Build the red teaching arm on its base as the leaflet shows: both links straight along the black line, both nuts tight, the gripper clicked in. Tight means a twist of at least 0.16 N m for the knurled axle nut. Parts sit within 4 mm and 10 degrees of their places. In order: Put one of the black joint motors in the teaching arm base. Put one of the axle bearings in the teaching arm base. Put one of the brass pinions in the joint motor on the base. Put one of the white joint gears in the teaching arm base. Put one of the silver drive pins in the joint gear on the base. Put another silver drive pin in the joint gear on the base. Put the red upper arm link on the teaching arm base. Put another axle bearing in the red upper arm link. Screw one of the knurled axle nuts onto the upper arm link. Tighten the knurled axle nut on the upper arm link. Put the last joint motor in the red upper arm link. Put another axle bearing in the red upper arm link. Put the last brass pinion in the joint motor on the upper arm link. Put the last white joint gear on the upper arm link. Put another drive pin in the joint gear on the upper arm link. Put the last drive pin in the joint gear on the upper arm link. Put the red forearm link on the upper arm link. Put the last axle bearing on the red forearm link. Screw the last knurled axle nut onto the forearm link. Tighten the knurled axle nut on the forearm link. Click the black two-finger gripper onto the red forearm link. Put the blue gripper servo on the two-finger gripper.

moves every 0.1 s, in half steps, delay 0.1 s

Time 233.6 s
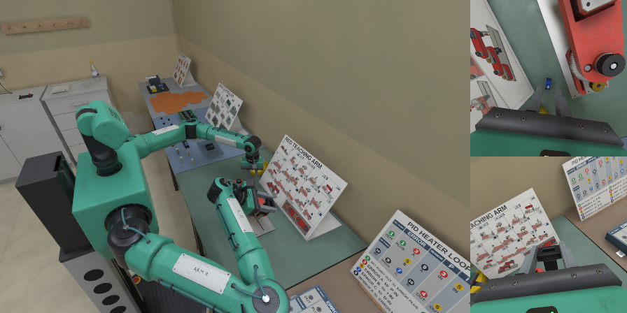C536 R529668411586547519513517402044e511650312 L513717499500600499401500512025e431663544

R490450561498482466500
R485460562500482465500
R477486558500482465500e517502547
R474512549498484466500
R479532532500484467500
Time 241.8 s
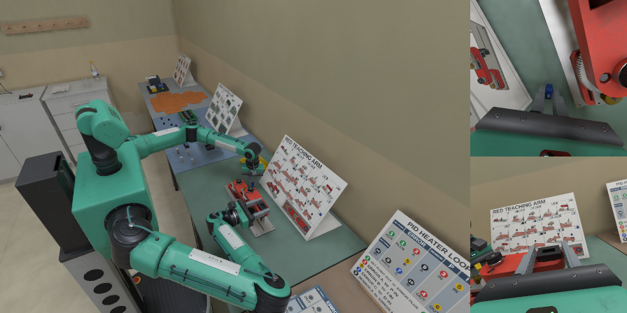C536 R524692430591500542542502409053e514669327 L514725498500600500401500513011e432667543

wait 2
R499484501
R499472499497500500500
R501466496492504503500e506472503
R502468491483510507500
R506472487477514511500
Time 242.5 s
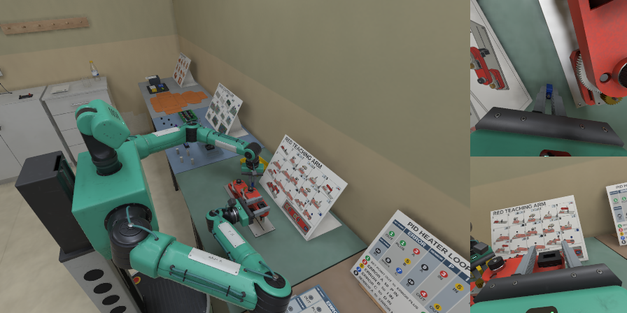C536 R524688429591502541541500409053e515666327 L514725498500600500401500513011e432667543

R509476481472516516500
R510480477473516518500
R511484473473516518500
R514490470474516520500
R514494470473514521500
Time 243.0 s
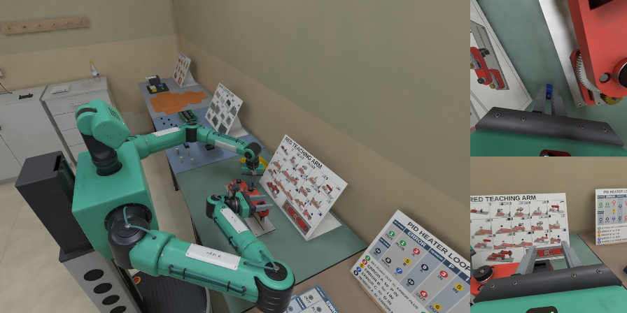C536 R527682424594522526530483406053e517657328 L514725498500600500401500513011e432667543

R514500467474514523500
R514502467476514524500 L500494500500498500500
R514508467479514527500 L503482497500494500500
R513510468480514528500e498480493 L507466493500488500500e505496494
R511514467482512529500 L519454479500486500500e525480482
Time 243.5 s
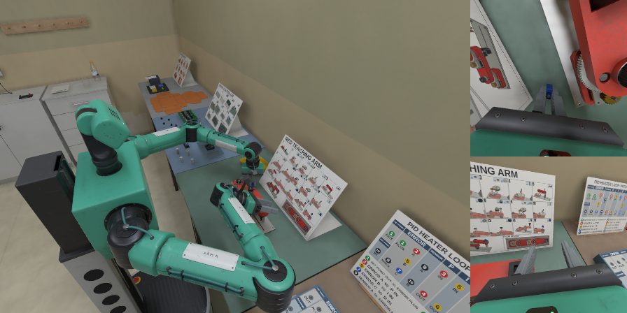C536 R531683416589545507524468408053e516652326 L514724498500600500401500511011e432666543

R510516468483512531500 L531448463500486500500e544468467
R508520470485510532500 L540442447503486500500
R510518471486510533500 L538442437503486500500
R507520474489508536500 L533442430501486499500
R506522476492508536500 L527444425499486499500
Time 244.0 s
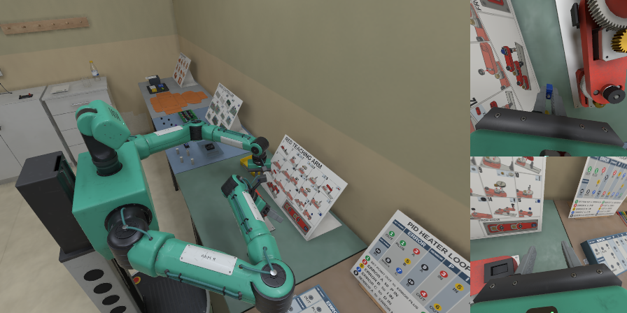C536 R535688408573568491526461412053e515649323 L522711488500600501400500498011e442659535

R503524476495508536500 L521446422499486499500
R504522477498506536500 L514450419500486500500
R503522479500504535500 L508452416501486499500e537476444
R503522479503504535500 L504454415501486499500e535472443
R503524481506502535500 L497456414500486500500e532474443
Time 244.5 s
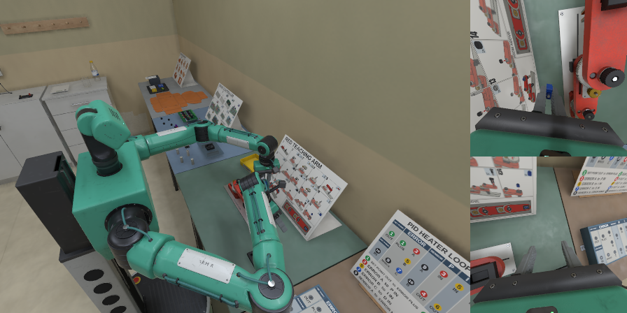C536 R536694402547587484533467412053e514650319 L528698467500600501401500485011e452653521

R503522481509502535500 L491460414500486500500
R503522481512500535500 L484462413500486500500
R505520483515500535500 L479466413500486500500
R505518483516500530500 L474470415500486500500
R505514483514498526500 L473476419500486500500
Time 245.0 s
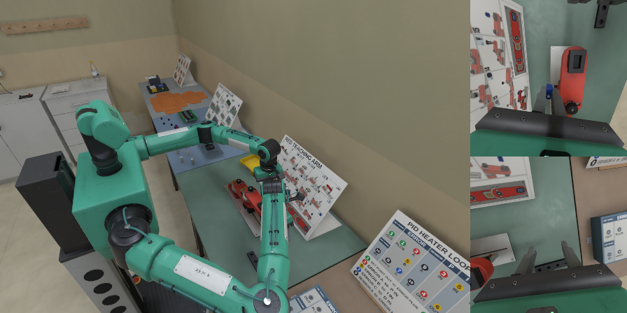C536 R538700397517598492540486409053e510654311 L526688445500600502404501473011e460648508

R505510486512498519500 L472486432500486500500
R505506488509500514500 L475496447499486499500e510496471
R503502494505500507500 L483506468497486500500
L489510485499488501500
L494508495500492500500
